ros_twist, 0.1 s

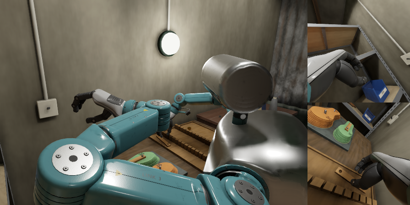R 465 -488 58, 1 2 -100, 71 71 2, 29, tips 16 25 124, 24 69 125, 7 69 125. L 506 124 392, 83 5 -55, -53 -25 -81, 31, tips 15 -24 124, 24 -70 125, 6 -70 125. Base. Camera 101 594 614, 35 -89 -30, -93 -37 0

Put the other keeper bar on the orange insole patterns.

right_twist: {linear: {x: 0.000, y: 0.000, z: 0.000}, angular: {x: 0.00, y: 0.00, z: 0.00}}
right_gripper: {position: 0.029}
right_thumb: {thumb_x: 0.000, thumb_y: 0.000, thumb_z: 0.000}
right_index: {index_x: 0.000, index_y: 0.000, index_z: 0.000}
right_middle: {middle_x: 0.000, middle_y: 0.000, middle_z: 0.000}
left_twist: {linear: {x: 0.000, y: 0.000, z: 0.000}, angular: {x: 0.00, y: 0.00, z: 0.00}}
left_gripper: {position: 0.032}
left_thumb: {thumb_x: 0.000, thumb_y: 0.000, thumb_z: 0.000}
left_index: {index_x: 0.000, index_y: 0.000, index_z: 0.000}
left_middle: {middle_x: 0.000, middle_y: 0.000, middle_z: 0.000}
cmd_vel: {linear: {x: 0.000, y: 0.000}, angular: {z: 0.00}}
